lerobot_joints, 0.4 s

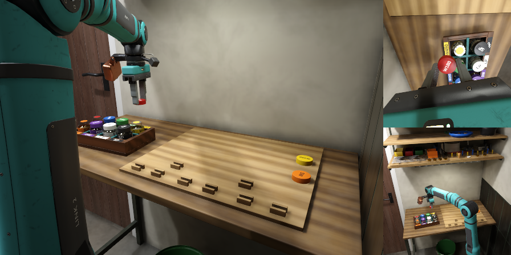R joints -26 4 95 0 82 -71, 629 278 152, 0 -1 -100, -99 -13 0, 42. Camera -64 -295 331, 84 44 -31, 46 -89 -2
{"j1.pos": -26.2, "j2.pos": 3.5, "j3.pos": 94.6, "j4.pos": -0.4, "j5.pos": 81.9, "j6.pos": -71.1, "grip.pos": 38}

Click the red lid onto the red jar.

{"j1.pos": -35.4, "j2.pos": 6.9, "j3.pos": 90.7, "j4.pos": 0.1, "j5.pos": 82.5, "j6.pos": -61.1, "grip.pos": 29}
